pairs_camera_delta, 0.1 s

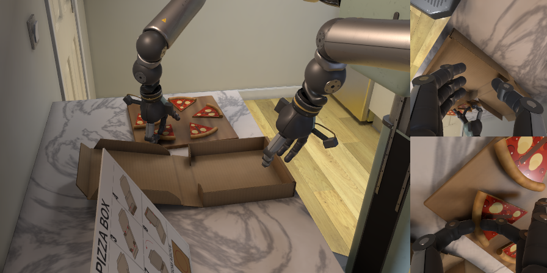R -137 0 1248, 6 74 67, 33 -64 69, 6, tips 0 -14 128, 23 92 138, 0 9 130, -23 93 137. L 159 43 954, -30 69 66, -65 36 -67, 40, tips 0 30 145, 23 -28 147, 0 -28 146, -23 -28 147. Base. Camera 667, 1 -86 -51

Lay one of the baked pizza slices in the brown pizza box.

R: position x=+0 y=-18 z=-11 grip=-6 thumb thumb_x=+0 thumb_y=+4 thumb_z=-1 index index_x=+0 index_y=+2 index_z=-1 middle middle_x=+0 middle_y=-5 middle_z=-3 ring ring_x=+0 ring_y=+0 ring_z=+0 | L: position x=+0 y=+0 z=+0 grip=+1 thumb thumb_x=+0 thumb_y=+0 thumb_z=+0 index index_x=+0 index_y=+0 index_z=+0 middle middle_x=+0 middle_y=-1 middle_z=+0 ring ring_x=+0 ring_y=+0 ring_z=+0 | base forward=+0 left=+0 turn_left=+0.0
